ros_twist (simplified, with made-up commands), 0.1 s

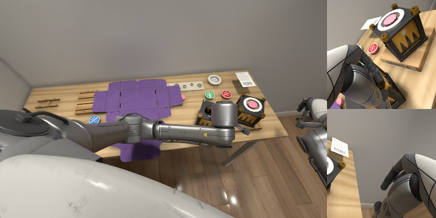R 625 -336 993, 30 -5 -95, 95 0 31, 14, tips 16 29 122, 18 72 124, 7 47 80, -11 43 71. L 531 -72 905, 0 0 -100, -99 12 0, 5, tips 17 -36 122, 19 -67 124, 7 -47 80, -11 -43 71. Base. Head 24 56. Camera 120 26 1510, 51 23 -83, 40 -92 0

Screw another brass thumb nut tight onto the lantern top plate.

right_twist: {linear: {x: 0.000, y: 0.000, z: 0.000}, angular: {x: 0.00, y: 0.00, z: 0.00}}
right_gripper: {position: 0.014}
right_thumb: {thumb_x: 0.000, thumb_y: 0.000, thumb_z: 0.000}
right_index: {index_x: 0.000, index_y: 0.000, index_z: 0.000}
right_middle: {middle_x: 0.000, middle_y: 0.000, middle_z: 0.000}
right_ring: {ring_x: 0.000, ring_y: 0.000, ring_z: 0.000}
left_twist: {linear: {x: 0.000, y: 0.000, z: 0.000}, angular: {x: 0.00, y: 0.01, z: -0.25}}
left_gripper: {position: 0.005}
left_thumb: {thumb_x: 0.000, thumb_y: 0.000, thumb_z: 0.000}
left_index: {index_x: 0.005, index_y: 0.035, index_z: -0.008}
left_middle: {middle_x: 0.000, middle_y: 0.000, middle_z: 0.000}
left_ring: {ring_x: 0.000, ring_y: 0.000, ring_z: 0.000}
cmd_vel: {linear: {x: 0.000, y: 0.000}, angular: {z: 0.00}}
head: {pan: 0.00, tilt: 0.00}
